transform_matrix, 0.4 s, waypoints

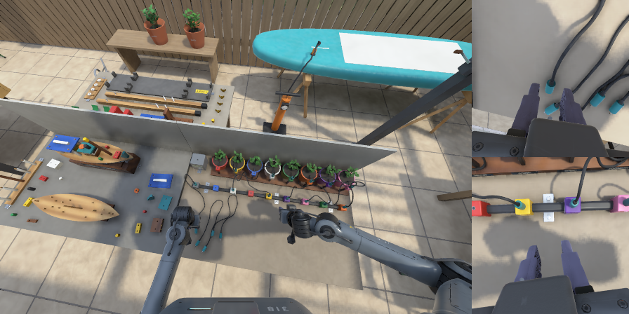R 297 -240 143, 34 0 -94, 0 -100 0, 30. L 226 218 64, -19 0 -98, 0 -100 0, 30. Base. Head 0 66. Camera 220 0 955, 41 0 -91, 0 -100 0
right matrix: 0.939 -0.003 0.345 0.297 -0.003 -1.000 -0.001 -0.240 0.345 0.000 -0.939 0.143; gripper: 0.030
left matrix: 0.982 0.005 -0.191 0.226 0.005 -1.000 0.003 0.218 -0.191 -0.004 -0.982 0.064; gripper: 0.030
base: 0.000 0.000 0.000
head: -0.001 1.150

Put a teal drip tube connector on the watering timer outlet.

left matrix: 0.982 0.005 -0.190 0.208 0.005 -1.000 0.003 0.216 -0.189 -0.004 -0.982 0.034
